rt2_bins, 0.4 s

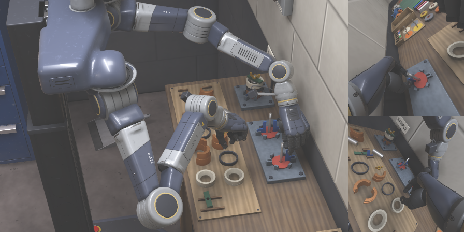R 400 -120 120, 0 0 -100, 87 50 0, 4, tips 15 33 124, 16 60 125, 7 44 74, -10 41 66, -22 39 60. L 586 -123 68, 3 -3 -100, -11 99 -3, 5, tips 15 -32 125, 15 -61 126, 7 -43 74, -10 -41 66, -21 -39 59. Base. Camera 112 -1357 1299, 8 76 -64, 99 -14 -5

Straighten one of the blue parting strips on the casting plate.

0 128 128 128 128 128 128 244 128 128 128 128 128 128 128 128 128 128 128 128 128 128 128 128 149 179 128 128 128 243 128 128 128 128 128 128 128 128 128 128 128 128 128 128 128 128 128 128
